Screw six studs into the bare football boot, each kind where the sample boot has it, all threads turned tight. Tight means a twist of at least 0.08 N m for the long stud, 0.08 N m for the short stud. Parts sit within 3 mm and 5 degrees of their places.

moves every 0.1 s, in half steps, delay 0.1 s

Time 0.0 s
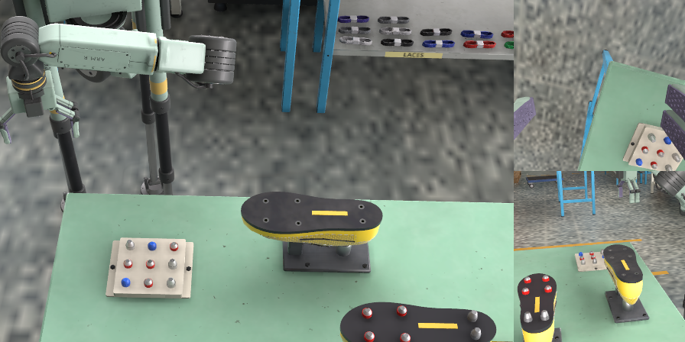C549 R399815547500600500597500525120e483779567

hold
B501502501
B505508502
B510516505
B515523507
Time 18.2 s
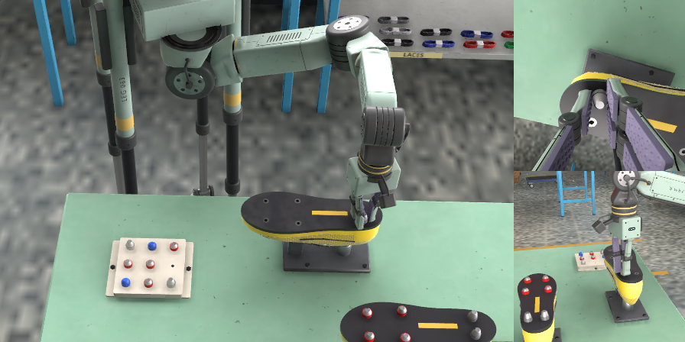C549 R560823508500600500400500493015e556790594

R500500500500608500500e498494501
R499500498500608500500
R499500498500608500500e501504497
R499500498500606500500e497492499
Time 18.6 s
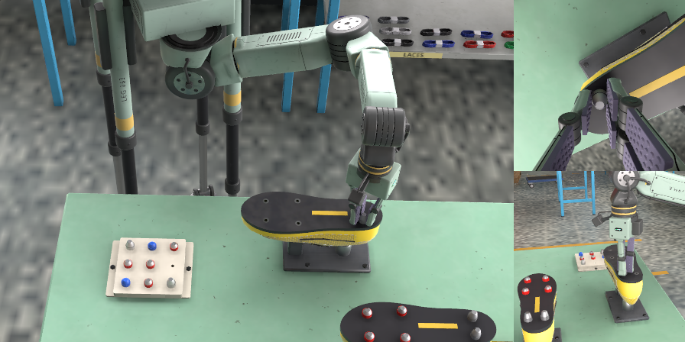C549 R560823508500600500425500566015e556790593

R499500498500606500500
R500500500500608500500
R500500500500608500500e499496503
R498500501500610500500
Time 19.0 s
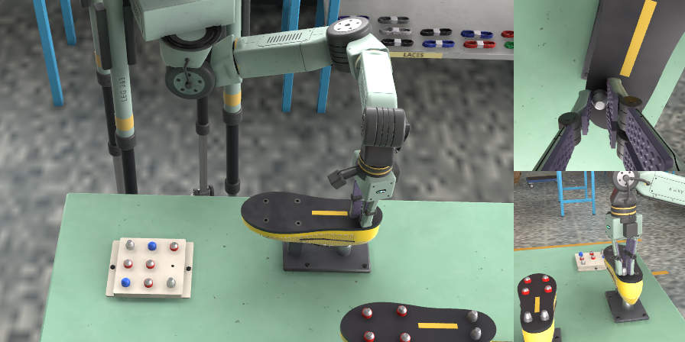C549 R559823508500600500494500600015e556790593

R498500501500606500500e502504499
R498500501500606500500e499498503
R500500500500606500500e497492504
R500500500500606500500
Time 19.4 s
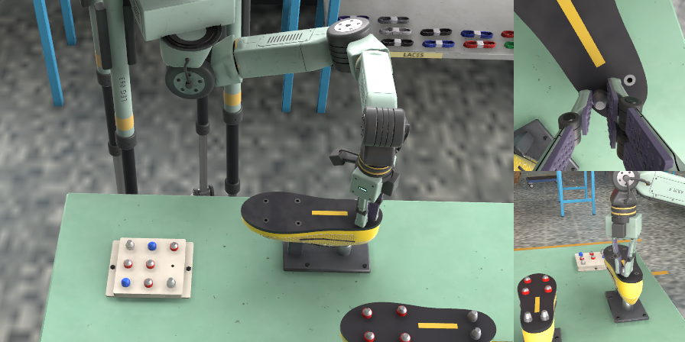C549 R559823508500600500559500581015e556790594

R500500500500602500500
R500500500500566500500
hold
hold
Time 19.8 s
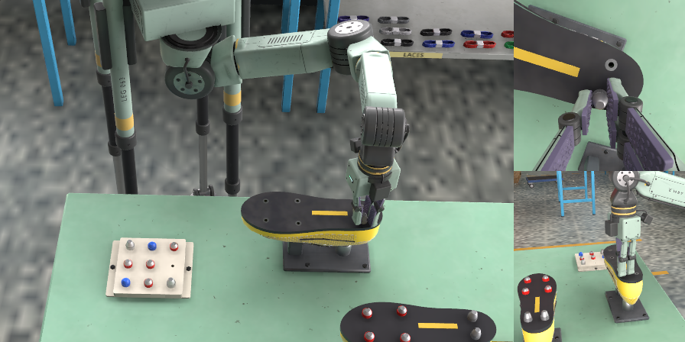C549 R559823508500600500596500527015e556791593

R500500500500500500500
R500500500500496500510
R500500500500478500507
R500500500500454500500
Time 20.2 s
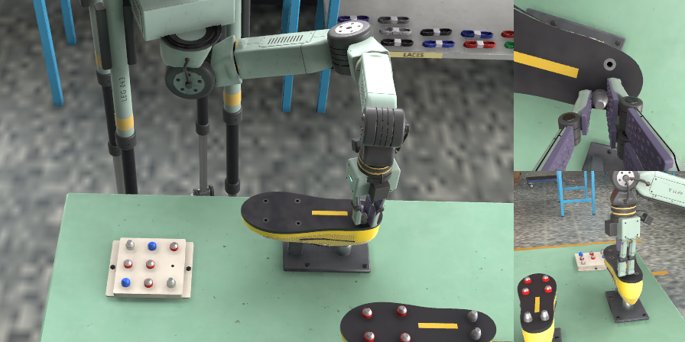C549 R559823508500600500596500528016e556791593

R500500500500424500500
R500500500500400500500
R500500500500392500500e491472509
R500500500500388500500
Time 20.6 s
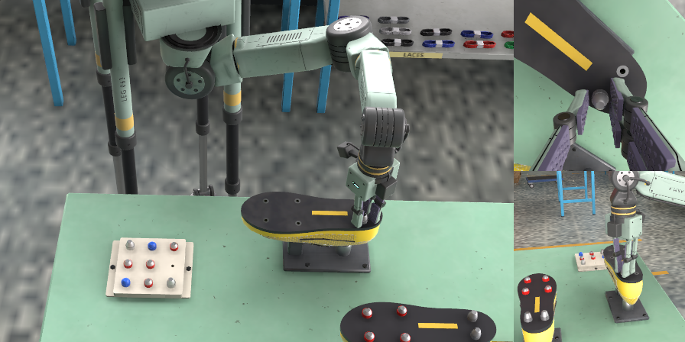C549 R559823508500600500563500577022e555787594

R500498500500388500500
R502500499500386500500
R502500499500388500500
R500500500500390500500
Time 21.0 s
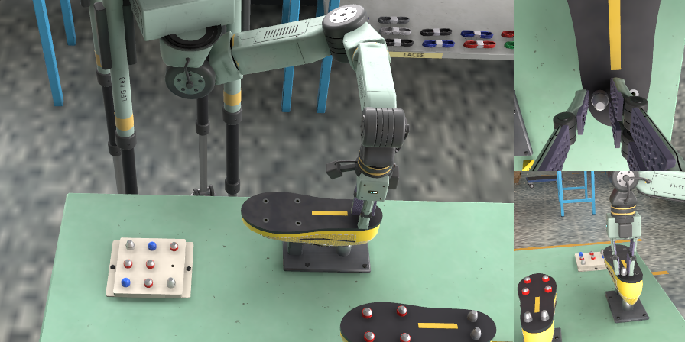C549 R559823507500600500487499599022e553782595

R500500500500388500500e495490503
R500500500499388498500
R500500500499386498500e501502502
R501498502500386500500e503504501
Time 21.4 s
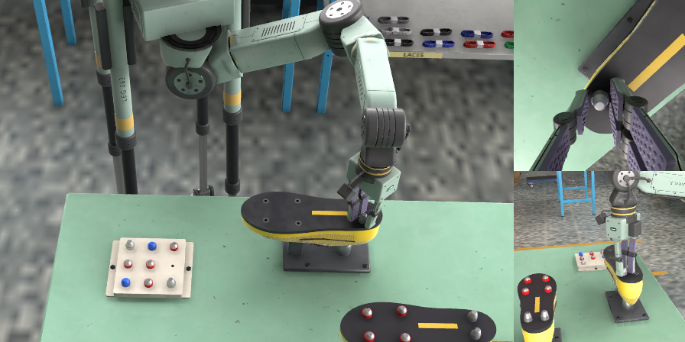C549 R559823507500600500420500559022e552780596

R500500500498388501500e501502502
R500500500500388500500e501504502
R500500500500390500500
R500500500500388500500e502504499
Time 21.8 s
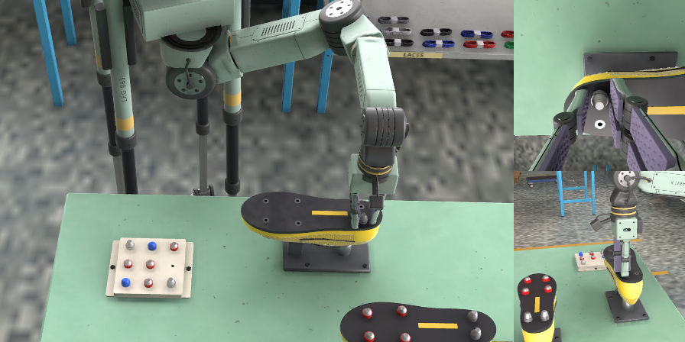C549 R559823508500600500400500492022e552780596

R501500502500386500500
R500500500500390500500e503504501
R500500500500390500500e502504499
R498502501500390500500e500500500
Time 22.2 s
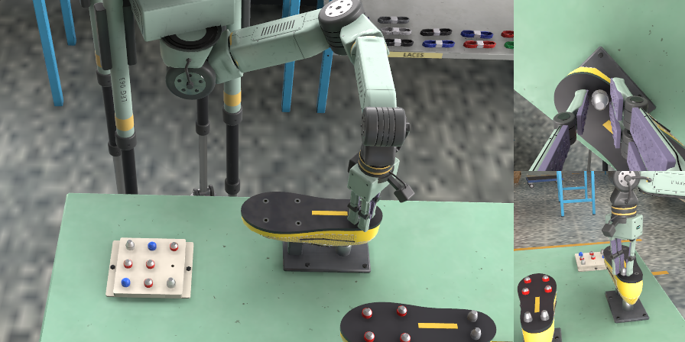C549 R560823508500600500438500421022e552780596

R500500500500388500500e502502499
R500498500500388500500
R500500500500388500500e499498498
R498500501500390500500e500502500
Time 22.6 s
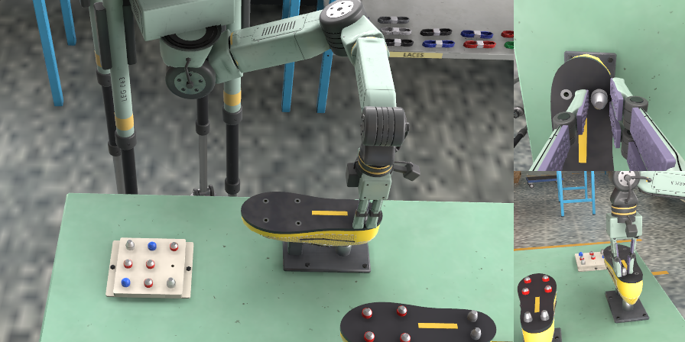C549 R559823508500600500514500401022e552780596

R500500500500388500500
R500500500500392500500
R500500500500412500500e500498500
R500500500500438500487e507514496
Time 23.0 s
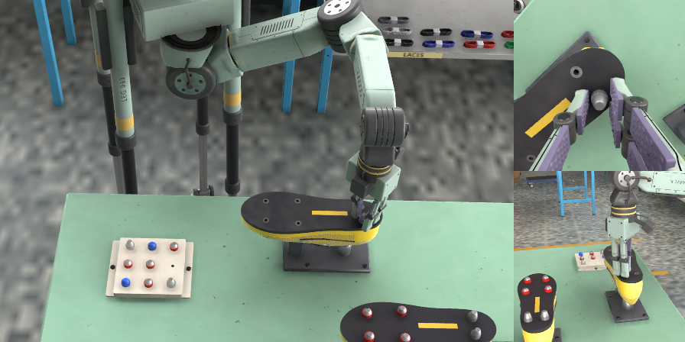C549 R559823508500600500586500448022e551778596

R500502500500488500500
R500500500500532500500
R500498500500572500500
R500498500500596500500
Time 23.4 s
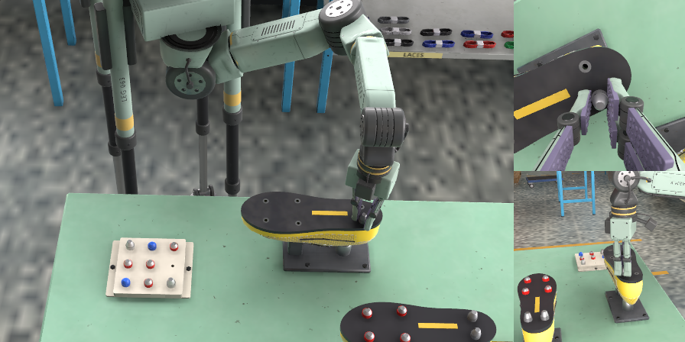C549 R559823508500600500585500448016e552781596

R500498500500604500500
R500498500500606500500
R500498500500610500500
R500498500500606500500
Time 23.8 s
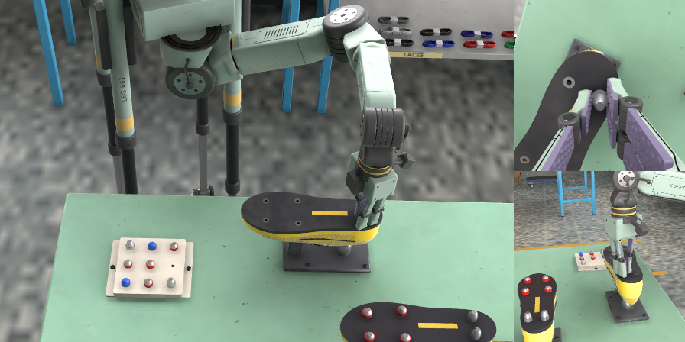C549 R559824508500600500525500403015e555786595

R500498500500606500500
R500498500500608500500
R500498500500610500500e501504497
R500498500501610502500
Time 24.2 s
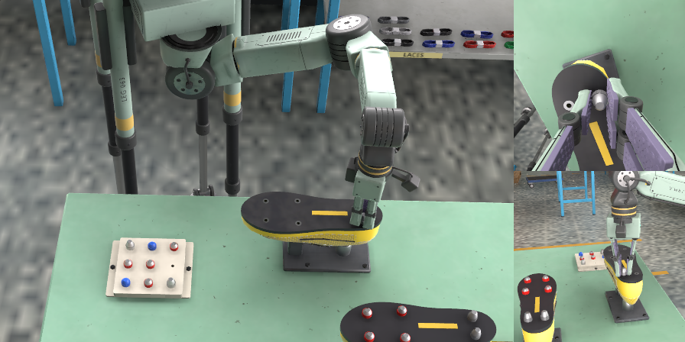C549 R559824508500600500459500409015e556789594

R500498500500608500500
R500498500500606500500e498494501
R499498498500608500500
R500498500500610500500
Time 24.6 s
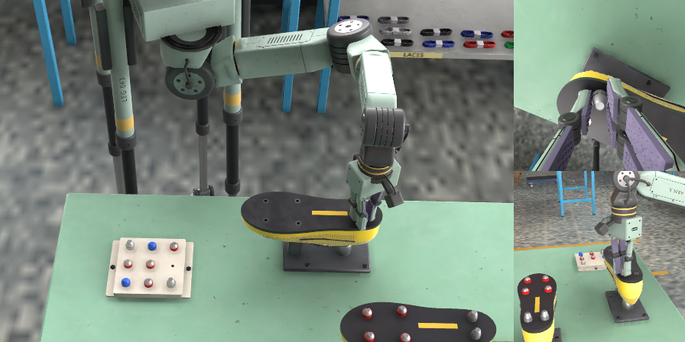C549 R560824508500600500404500474015e556790594

R500498500500608500500e500498500
R500498500500606500500e496486502
R500498500500606500500
R500498500500608500500e499498498
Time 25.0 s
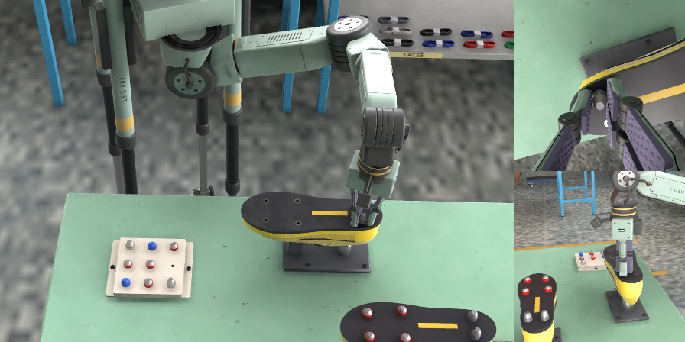C549 R559824508500600500413500549015e556790594

R500498500500610500500e497492499
R500498500500610500500
R500498500500606500500e502506495
R500498500500606500500e497492499
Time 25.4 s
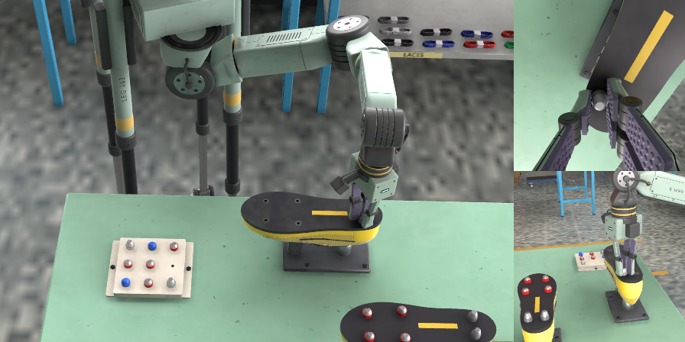C549 R559824508500600500474500597015e556790594

R500498500500608500500
R500498500500610500500
R500498500500610500500e498496501
R500498500500606500500
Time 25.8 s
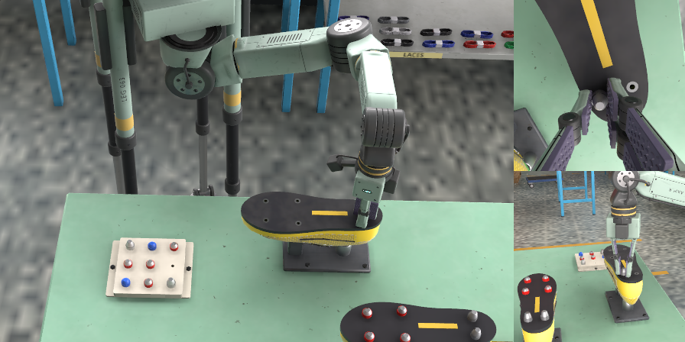C549 R559824508500600500550500587015e556790594

R500498500500608500500e500502500
R500498500500600500500
R500498500500562500500
R500498500500526500500
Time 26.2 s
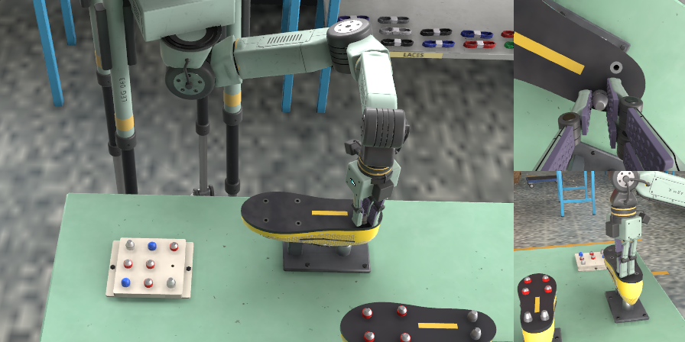C549 R559824508500600500595500531015e556792593

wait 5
R500496500
hold
hold
R500496500500478500510
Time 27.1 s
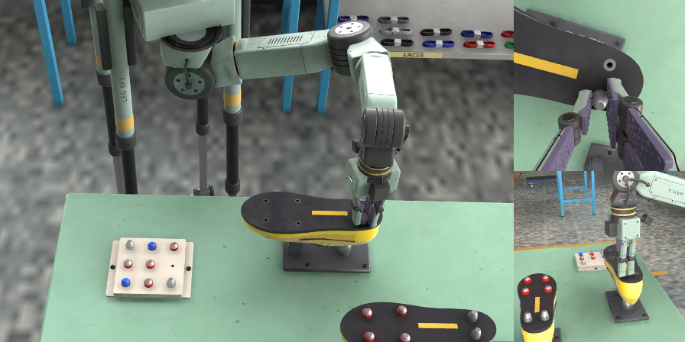C549 R559824508500600500596500527015e556792593

R500496500500450500506
R500498500500422500500
R500502500500402500500
R500502500500390500500
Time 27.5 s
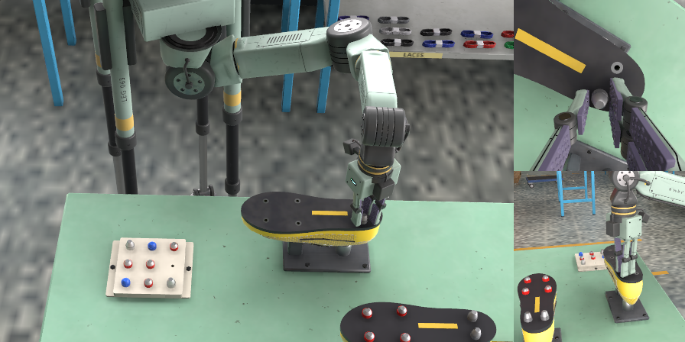C549 R559823508500600500577500563021e555789594

R500500500500388500500
R500498500500388500500
R503500501500390500500
R502500499500390500500
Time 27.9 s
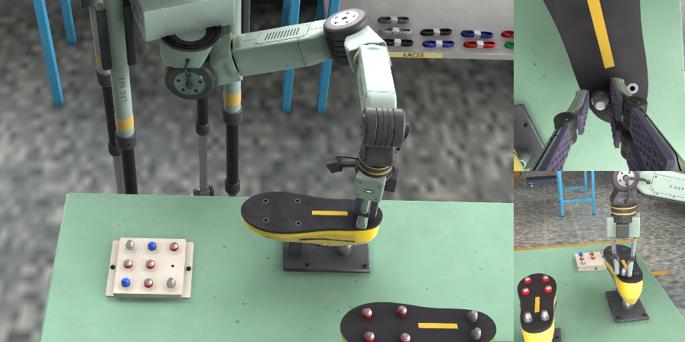C549 R559823508500600500507500600021e554784595

R500500500500388500500e486466507
R500500500500386500500e492480506
R501500502500388500500e499496503
R500500500500390500500e499500503
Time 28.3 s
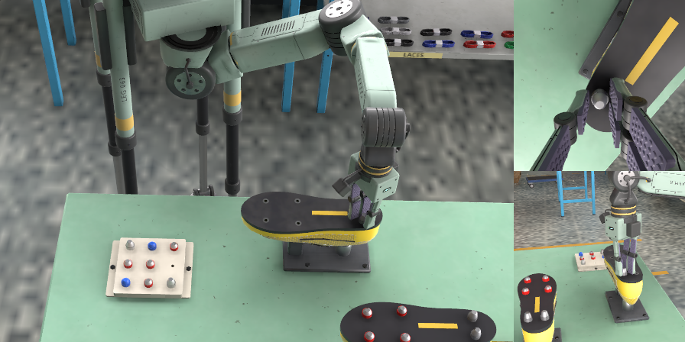C549 R559823508500600500440500580021e552780596

R500500500500390500500e501502502
R500500500500388500500
R500500500500386500500e503504501
R500500500500386500500
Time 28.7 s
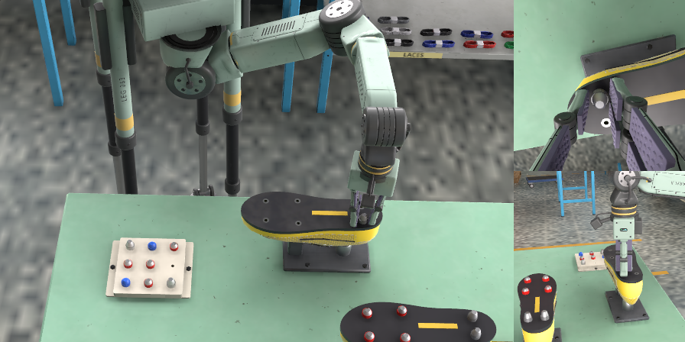C549 R560823508500600500400500502021e552780596

R500500500500390500500e502504499
R501500502502390499500e502504499
R500500500500390500500e500500500
R500500500500390500500e502504499
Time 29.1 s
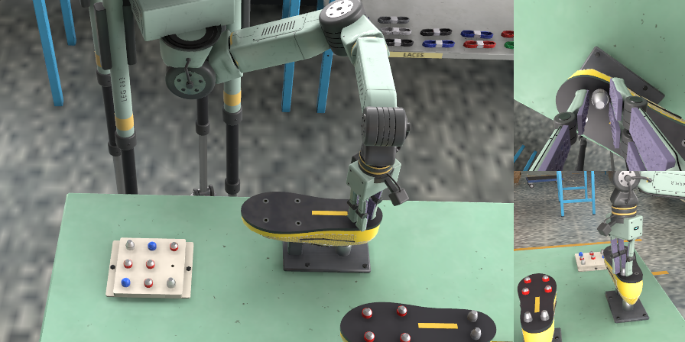C549 R560823508500600500430500429021e552780596

R498500501500388500500
R498500501500388500500e502504499
R500498500500388500500
R500500500500388500500e502504499
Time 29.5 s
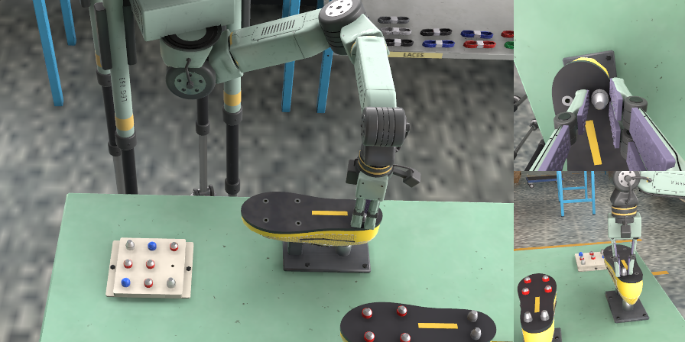C549 R559823508500600500503500400021e552780596

R500500500500388500500e502504499
R500500500500390500500
R500500500500394500500
R500500500500410500500
